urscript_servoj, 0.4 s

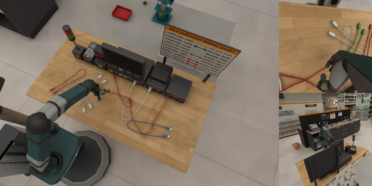R joints -87 29 100 37 -128, 127 559 910, 50 52 -69, -65 -30 -70, 14, tips 17 27 106, 17 67 108, 7 44 74. Torso joints 570. Base. Camera 531 265 2088, -15 31 -94, 90 43 0
servoj([-1.5158, 0.5122, 1.7383, 0.6532, -2.2354])
rq_move(219)
set_thumb([0.017, 0.027, 0.106])
set_index([0.017, 0.067, 0.108])
set_middle([0.007, 0.044, 0.074])
set_torso([0.570])
set_base([0.000, 0.000, 0.0000])

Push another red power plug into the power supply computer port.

servoj([-1.5214, 0.4988, 1.7547, 0.5797, -1.9245])
rq_move(220)
set_index([0.017, 0.066, 0.108])
set_base([0.000, 0.000, -0.0007])
